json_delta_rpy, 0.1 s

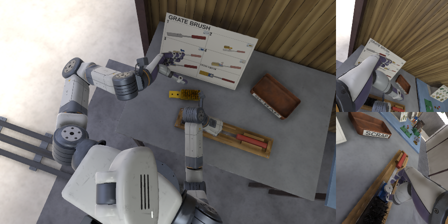R 454 -140 52, 0 0 -100, 30 -95 0, 20, tips 15 22 125, 15 72 125, 6 43 74, -10 40 66, -21 39 60. L 478 61 451, 44 -83 -35, -80 -54 27, 96, tips 15 12 123, 21 -106 124, 4 -106 125, -13 -107 122, -28 -104 102. Base. Camera 121 -81 1300, 22 12 -97, 50 -86 1

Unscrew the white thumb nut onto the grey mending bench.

{"right": {"grip": 0.12, "thumb": {"thumb_x": -0.8, "thumb_y": 1.4, "thumb_z": 0.1}}}
